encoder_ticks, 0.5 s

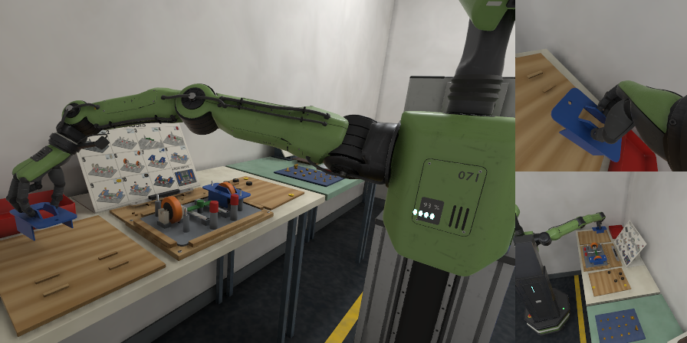R joints -54 112 30 56 103, 441 -731 112, 1 -14 -99, 100 8 0, 30, tips 15 23 124, 24 69 125, 6 68 125, -10 40 60. Torso joints 603. Base. Camera 628 7 383, -78 -57 -26, -60 80 6
1438,3317,2394,2682,3221,30,15,23,124,24,69,125,6,68,125,-10,40,60,603,0,0,2048

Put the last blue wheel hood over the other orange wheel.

1529,3369,2338,2856,3244,15,18,51,115,22,55,121,6,54,120,-10,42,56,603,0,0,2048
